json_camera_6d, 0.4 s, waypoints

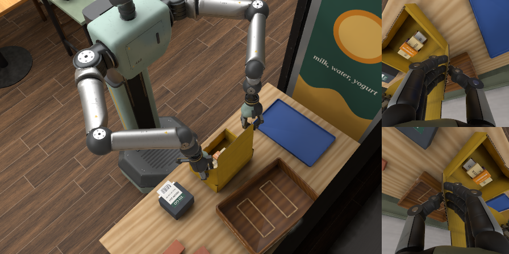R 66 192 1560, 31 52 79, 3 -84 54, 0, tips 0 -9 144, 23 5 146, 0 6 146, -23 7 146. L 272 2 1656, 10 73 68, 99 -9 -5, 0, tips 0 11 145, 23 -4 145, 0 -5 146, -23 -6 147. Base. Camera 1646, -5 -52 -85
{"right": {"position": [0.066, 0.192, 1.560], "rotation": [-0.949, 0.142, 0.281, 0.034, -0.841, 0.540], "gripper": 0.000, "thumb": [0.000, -0.009, 0.144], "index": [0.023, 0.005, 0.146], "middle": [0.000, 0.006, 0.146], "ring": [-0.023, 0.007, 0.146]}, "left": {"position": [0.272, 0.002, 1.656], "rotation": [-0.029, -0.679, 0.734, 0.994, -0.094, -0.048], "gripper": 0.000, "thumb": [0.000, 0.011, 0.145], "index": [0.023, -0.004, 0.145], "middle": [0.000, -0.005, 0.146], "ring": [-0.023, -0.006, 0.147]}, "base": [0.000, 0.000, 0.000]}

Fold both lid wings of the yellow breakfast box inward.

{"right": {"position": [0.064, 0.177, 1.573], "rotation": [-0.887, -0.069, 0.457, 0.324, -0.799, 0.507], "gripper": 0.000, "thumb": [0.000, 0.010, 0.133], "index": [0.023, -0.003, 0.142], "middle": [0.000, -0.003, 0.142], "ring": [-0.023, -0.004, 0.141]}, "left": {"position": [0.252, 0.003, 1.661], "rotation": [-0.297, -0.591, 0.750, 0.935, -0.339, 0.104], "gripper": 0.000, "thumb": [0.000, -0.010, 0.134], "index": [0.023, 0.002, 0.142], "middle": [0.000, 0.006, 0.142], "ring": [-0.023, 0.006, 0.141]}, "base": [0.000, 0.000, 0.000]}
